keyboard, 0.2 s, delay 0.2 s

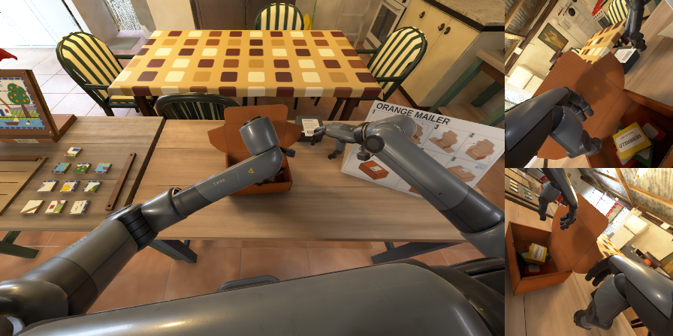R 251 494 438, -13 98 14, -64 -19 75, 59, tips 17 9 123, 27 84 125, 6 85 125, -16 85 121. L 18 478 426, -17 98 13, -18 9 -98, 43, tips 17 -17 124, 26 -76 125, 6 -76 125, -15 -77 121. Base. Head -8 54. Camera 669, 0 81 58, 100 0 0

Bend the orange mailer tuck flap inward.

R> x1 L> a6 r47 w11 i1 q3 l2 x6 middle 0 1 -1
